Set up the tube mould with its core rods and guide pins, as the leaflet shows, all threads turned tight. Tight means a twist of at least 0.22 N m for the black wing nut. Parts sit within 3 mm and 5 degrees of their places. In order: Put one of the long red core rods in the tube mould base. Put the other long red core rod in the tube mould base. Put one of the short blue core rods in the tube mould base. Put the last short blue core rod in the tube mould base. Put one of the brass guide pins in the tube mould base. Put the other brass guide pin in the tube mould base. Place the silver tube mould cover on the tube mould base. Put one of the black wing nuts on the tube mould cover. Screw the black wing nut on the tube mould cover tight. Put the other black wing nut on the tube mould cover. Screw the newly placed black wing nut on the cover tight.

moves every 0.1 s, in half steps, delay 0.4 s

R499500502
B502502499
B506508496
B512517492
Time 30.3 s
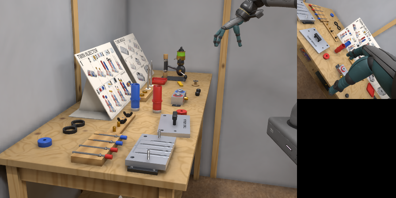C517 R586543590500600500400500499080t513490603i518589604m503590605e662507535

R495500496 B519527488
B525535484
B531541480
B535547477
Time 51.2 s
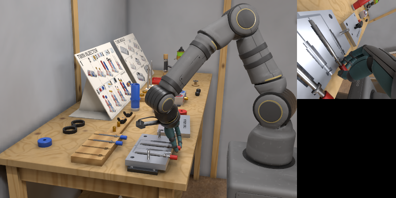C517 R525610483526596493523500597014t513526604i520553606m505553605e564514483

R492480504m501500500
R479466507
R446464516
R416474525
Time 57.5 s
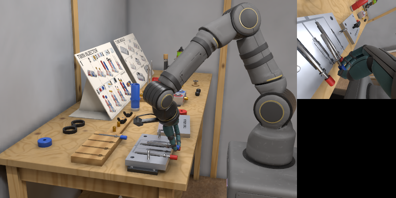C517 R523607475528596493523500597009t513527604i520550605m505549605e563515481

hold
hold
Rt500505499i500498500m500497499
Rt500499500i500499500m500499500
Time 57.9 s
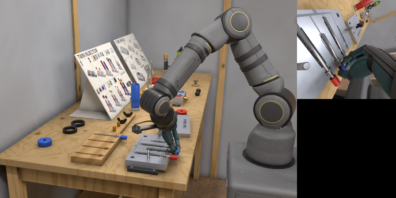C517 R523610475531595493521500598009t513527604i520550605m505549605e560517483

Ri500501500m500501500
Rt500498500i500502500m500502500
Rt500498500i500503500m500503500
Rt500498500i500503500m500503500
Rt500497500i500503500m500503500
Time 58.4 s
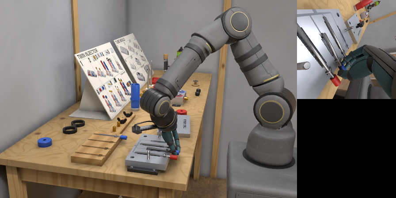C517 R523610475531595493521500598011t513526605i520550605m506549606e560517483

Ri500502500
Rm500502500
Rm500502500
Rm500502500
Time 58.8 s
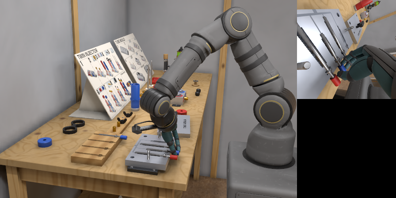C517 R523610475531595493521500598017t513524605i520554605m506552605e560517483

Rm500502500
R495490506m500502500
R487474513m500503500
R465464528
R436470551500502500500i500501500
R411484570
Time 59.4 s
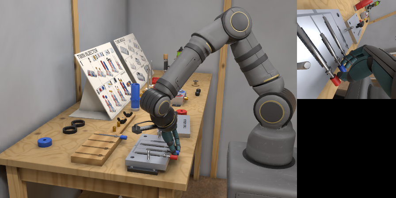C517 R523610475531595493521500598020t513522604i520555605m505554605e560517483

R399494578500502503500e450544534
R398498580i500501500e447552534
R397500581500502503500
R397502581
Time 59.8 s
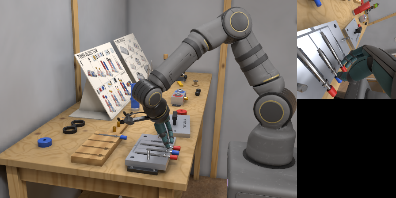C517 R513605483531595492522501598021t513522604i520556605m505556605e558518485

R398502580500502503500
R411508570
R431516555
R457518535503500502500
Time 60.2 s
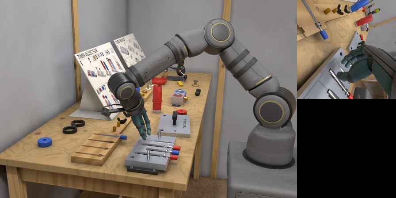C517 R495604497530595492523501597021t513522604i520556605m505556605e548528491

hold
R493504505t499500500
hold
hold
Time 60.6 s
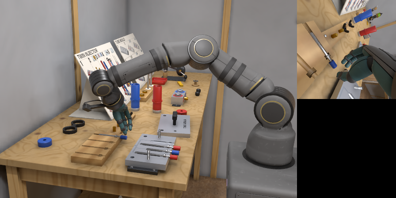C517 R482606507529595492524501597022t513522604i520556605m505556605e540539491

R500512500
R500522500499500502500
R500530500
R499526502
R499518502
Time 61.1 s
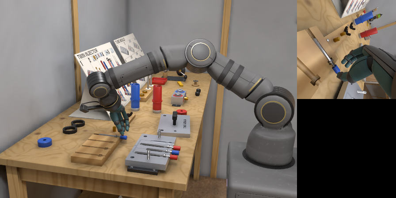C517 R481607508529596493524500597022t512522605i520556605m505556605e539540491

hold
hold
hold
Rt500505500i500496500m500496500
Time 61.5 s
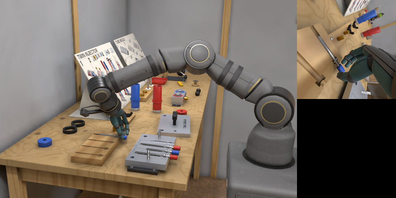C517 R481612508528596492524501597022t512522605i520556605m505556605e538542491

R502500501
Rt500505500i500496500m500496500
Rt500505500i500495500m500496500
Rt500505500i500495500m500496500
Rt501500500i500495500m500495500
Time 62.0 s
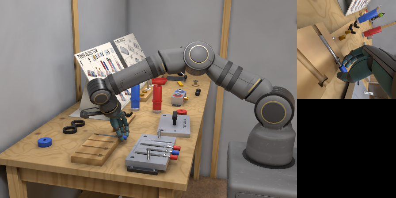C517 R481612508528596492524501597018t512524605i520555605m505555605e538542491

Rt501504498i500499499m500499499
Rt501511496i499496498m500497498
Rt501518494i499494497m499495497
Rt501517494m499494497
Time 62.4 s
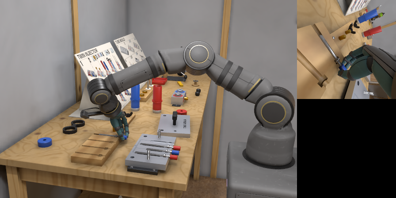C517 R481612508528596492524501597011t512527605i520551606m506551605e538542491

R500496500t501511496i499495498m500496498
R500490500t501510497m500495498
R503474500
R508454499e515478504
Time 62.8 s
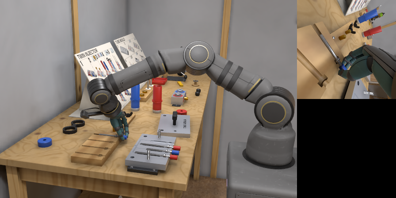C517 R481612508528596492524501597009t513529604i520551605m505551605e538542491

R530440491e532456508
R560434479
R593442467
R614458460502500501500t501512496
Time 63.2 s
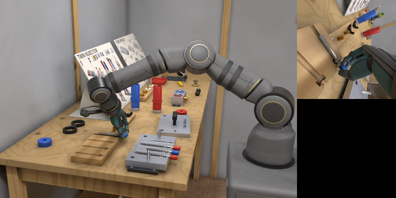C517 R482609508528596492524501597009t513529604i519551605m505551605e539540491

R623478458t501514495i499493498m500494497
R627494456500500503500t501515494m499493497
R625506456e588436463
R622518457t501515495
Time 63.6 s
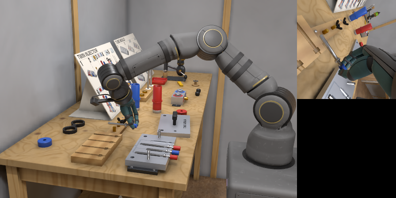C517 R495599503527596493524501597009t513529604i519551605m505551605e551526491

R603528464500502500500i499492497
R575540473
R542536485
R518524494
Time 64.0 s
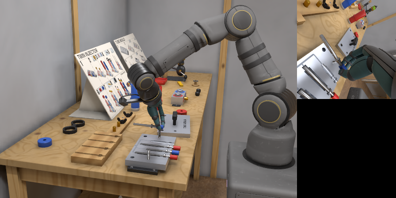C517 R517599495525596493523500597008t513530604i519551605m505551604e568513485

hold
Rt501510497i499495499m501496499
hold
hold
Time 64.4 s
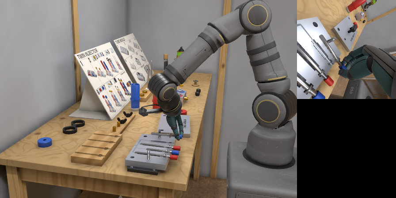C517 R527605491525597493524500597008t512529604i520550605m505551604e572511481

R499512502500498497500
R497522500498496496500
R497530500
R497524500
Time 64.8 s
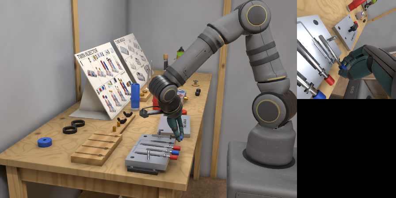C517 R527605491525596493524500597009t512529604i519551606m506551605e572511481

R500516500
hold
hold
R499498502
